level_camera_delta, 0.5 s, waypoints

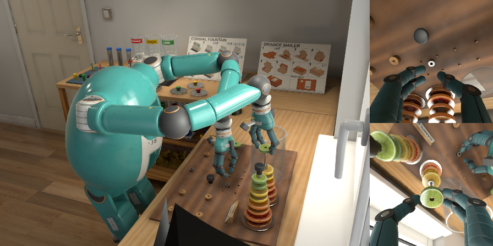R 240 649 1097, 14 99 9, -47 -1 88, 42, tips 0 -30 145, 12 29 147, -12 29 147. L 116 799 1181, 8 98 -16, 74 5 67, 22, tips 0 20 146, 12 -19 147, -12 -19 147. Base. Camera 880, -3 44 90, 100 6 0

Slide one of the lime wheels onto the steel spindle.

R500543499500500500485t500503499i500497499m500498500 L502482505500499501501t500499500i500500500m500500500 B500500500
